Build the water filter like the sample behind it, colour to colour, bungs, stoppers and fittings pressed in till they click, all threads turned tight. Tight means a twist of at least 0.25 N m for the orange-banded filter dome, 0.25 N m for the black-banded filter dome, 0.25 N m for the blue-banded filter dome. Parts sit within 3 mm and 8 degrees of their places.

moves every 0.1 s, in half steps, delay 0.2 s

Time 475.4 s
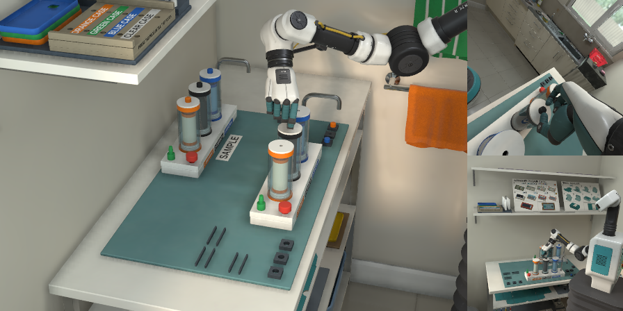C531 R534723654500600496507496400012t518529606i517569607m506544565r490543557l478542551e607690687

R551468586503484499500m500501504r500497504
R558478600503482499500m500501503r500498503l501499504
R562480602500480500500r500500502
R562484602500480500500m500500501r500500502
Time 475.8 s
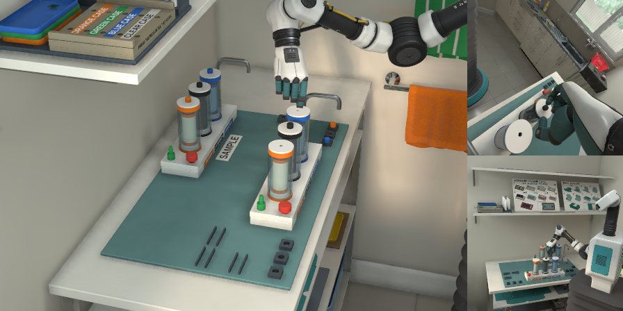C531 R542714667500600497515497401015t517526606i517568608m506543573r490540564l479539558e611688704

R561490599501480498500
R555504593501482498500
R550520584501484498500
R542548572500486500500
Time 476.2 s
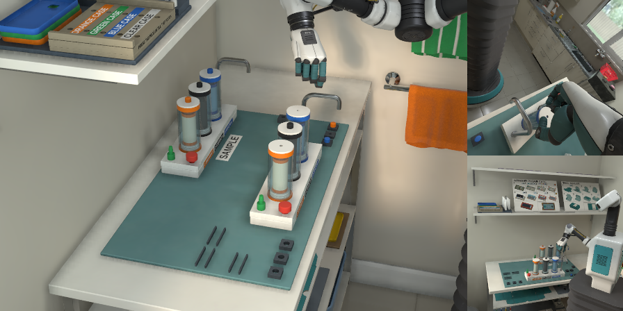C531 R554712688500600498529498404015t517526606i517568608m506543574r490540566l479539559e621679726

R537576560500488500500
R528598545500492500500
R521608531501494498500
R513614519
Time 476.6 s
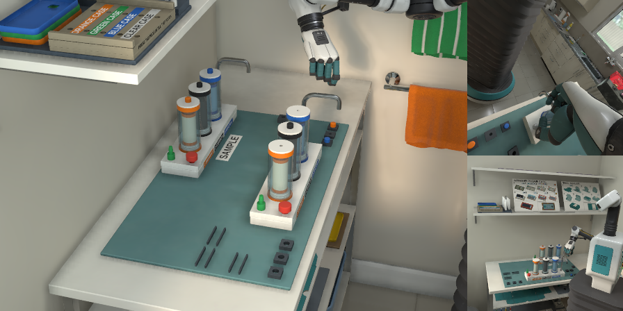C531 R562724702500600498537498407015t517526606i517568608m506543574r490540566l479539559e628677733

R510618511500496500500
R506612505502498501500
R504600502
R503572499
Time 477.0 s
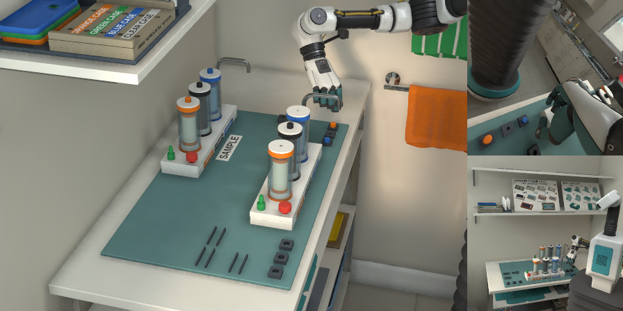C531 R564747706501600497540497408015t517525606i517568608m506543574r490540566l479539559e628689724

R503546499
R503520499
hold
hold
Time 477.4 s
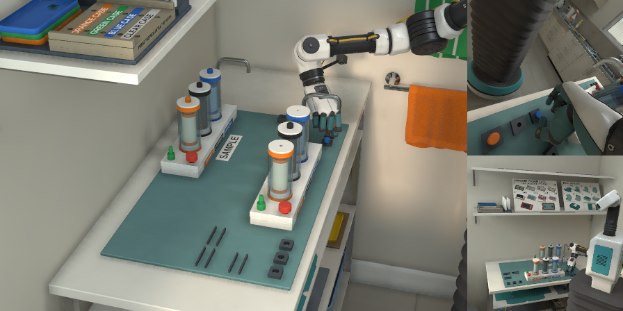C531 R564762706501600498540498408015t517525606i517568608m506543574r490540566l479539559e626693717

R503496499
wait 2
R500506500
R499514502t500503500i500497499r500500499
R500520500t500500501i500499500r500500501
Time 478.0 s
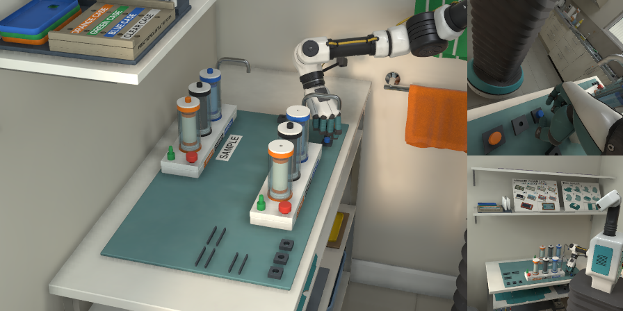C531 R564762706501600498540498408015t517525606i517568608m506543574r490540566l479539559e626693717

R501520498t500504500i500496499m500500499r500500499
R502514496t500499500i500501500m500500501r500500501
hold
Ri500502501m500500501
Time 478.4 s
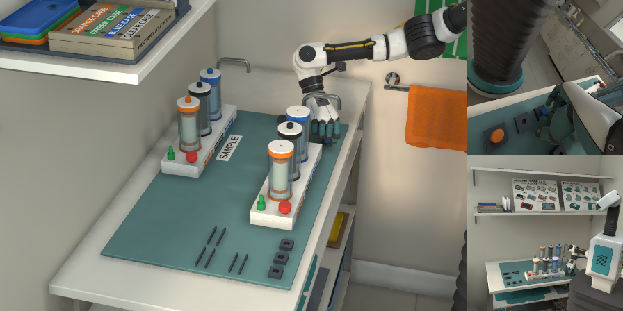C531 R564766707501600498540498408013t517527606i517567607m506543574r490540566l479539559e624694714

hold
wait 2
Rt500504500i500495500
hold
Ri500495500
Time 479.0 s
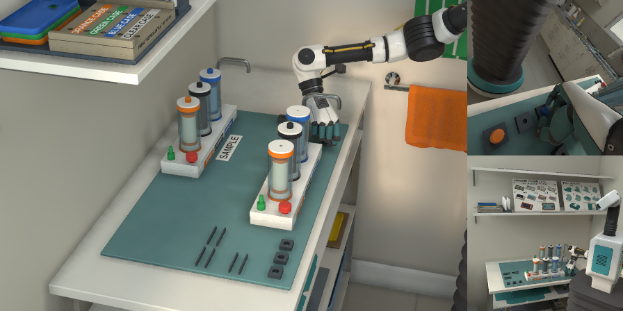C531 R564767706501600498540498408014t517526606i517568608m506543575r490540566l479539559e624694713

Rt501503500i501495500
Ri501495500
Ri501495500
Rt500503500i501495500
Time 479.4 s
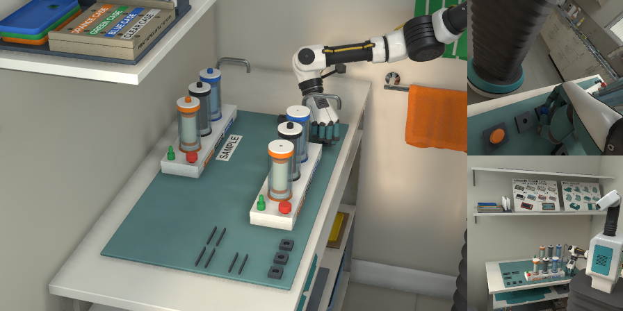C531 R564767707501600498540498408006t518531606i518560608m506543575r490540566l479539559e624694713

Rt500500499i500498499r500500499
Rt500503498i500496497m500500497r500500497l500501498
R503496499t501506496i501494495l501500497
Rm500500497r500500497
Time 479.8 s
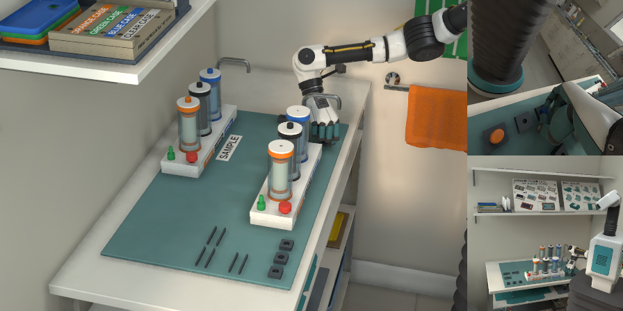C531 R564767706501600498540498408004t518531606i518558608m506543574r490540565l479539559e624694713

R503492499t500507497i501491496m500500497r500500497l501501497
R503490499t500506498m500500497r500500497l501500498
R503486499i502491496m500500497r500500497l500500498
R503482497m500500497r500500497l500500498
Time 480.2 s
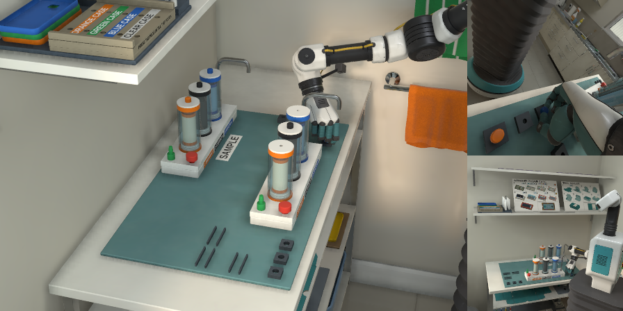C531 R564766707501600498540498408003t518533606i518559608m507543570r490540562l479540555e624694714

R503474497
R503464497m500500497r500501497l500501498
R501440498
R501416498i501491495m500500497l500501498
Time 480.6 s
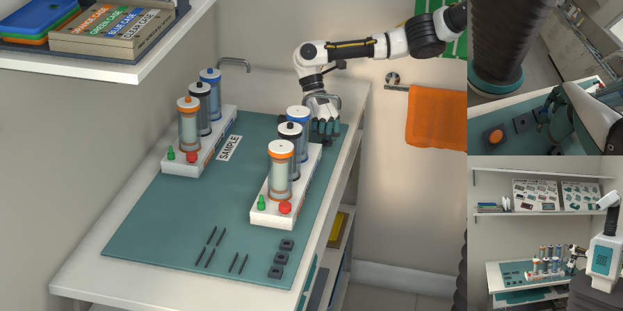C531 R564763706501600498540498408003t518533606i519559609m507543567r490540559l479540553e625694716

R502396496
R502388496498502499500m500501498r500501499l500501499
R496386489498504499500
R488386482498506499500
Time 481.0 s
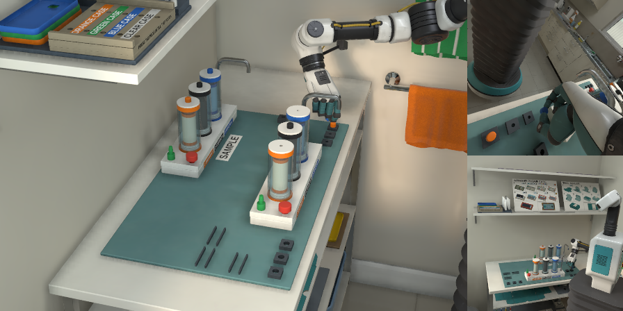C531 R564744706501600498540498408003t518533606i518559608m507544564r490541557l478541551e629685728

R480392467498508499500m500501499r499501499
R472398455500512500500
R462416439500518500500
R451432428500522500500
